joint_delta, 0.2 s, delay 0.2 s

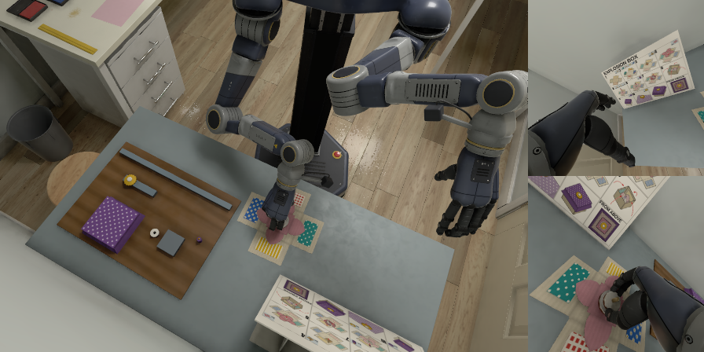R joints 21 39 -67 96 3 -94 64, 513 -78 32, 0 0 -100, 96 -28 0, 31, tips 15 24 124, 24 70 125, 6 69 125, -10 43 56, -22 42 51. L joints -33 101 54 83 -68 -102 -43, 556 234 381, 0 0 -100, -100 0 0, 96, tips 15 12 123, 21 -106 124, 4 -106 125, -13 -107 122, -28 -104 102. Torso joints 546. Base. Camera 854 -92 1020, -43 -5 -90, -14 99 1

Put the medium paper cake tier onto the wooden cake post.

R500500500500500500500502t500498500i500502500m500502500r500500500l500500500 B500500500
